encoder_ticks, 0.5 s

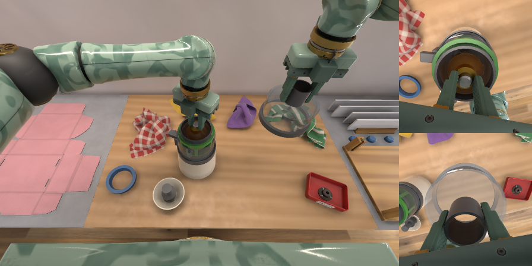R joints 119 49 -112 109 -106 99 -151, 439 -239 363, 1 0 -100, -6 -100 0, 48. L joints 88 13 -92 92 117 -105 80, 440 9 257, 1 0 -100, -53 -85 0, 24. Torso joints 415. Base. Head 0 54. Camera 115 0 662, 58 0 -81, 0 -100 0
3399,2607,778,3287,839,3176,326,48,3053,2200,998,3093,3377,859,2954,24,415,0,0,2048,2047,2667

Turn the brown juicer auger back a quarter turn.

3400,2607,778,3287,839,3177,326,37,3044,2201,1008,3094,3374,848,2882,0,415,0,0,2048,2047,2667
